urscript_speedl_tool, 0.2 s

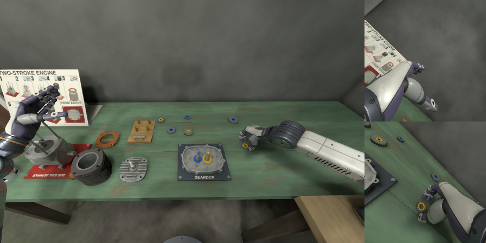R 308 524 383, -1 100 2, -16 -3 99, 41, tips 15 19 125, 24 75 125, 7 75 125, -10 40 66, -22 39 60. L -403 254 351, 78 -11 62, 62 31 -72, 96, tips 15 12 123, 21 -106 124, 4 -106 125, -13 -107 122, -28 -104 102. Base. Camera 553, 0 70 71, 100 0 0

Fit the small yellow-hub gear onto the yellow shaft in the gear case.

speedl(in_tool([0.001, 0.003, 0.050, 0.03, 0.02, -0.02]), a=5) # right
rq_move(173) # right
set_thumb([0.000, 0.034, -0.001]) # right
set_index([0.000, -0.020, 0.005]) # right
set_middle([0.000, -0.028, 0.000]) # right
set_ring([0.000, 0.000, 0.000]) # right
set_little([0.000, 0.000, 0.000]) # right
speedl(in_tool([0.000, 0.000, 0.000, 0.00, 0.00, 0.00]), a=5) # left
rq_move(0) # left
set_thumb([0.000, 0.000, 0.000]) # left
set_index([0.000, 0.000, 0.000]) # left
set_middle([0.000, 0.000, 0.000]) # left
set_ring([0.000, 0.000, 0.000]) # left
set_little([0.000, 0.000, 0.000]) # left
set_base([0.000, 0.000, 0.00])
